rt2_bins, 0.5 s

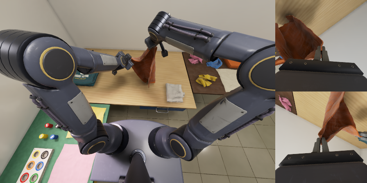R 565 -73 1199, 67 -6 -74, -36 85 -39, 6. L 566 91 1079, 80 -16 -58, 49 72 48, 3. Base. Head 3 60. Camera 39 4 1545, 49 3 -87, 5 -100 0

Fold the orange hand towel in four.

0 108 120 126 99 138 169 238 111 134 149 164 143 104 254 128 128 128 128 128
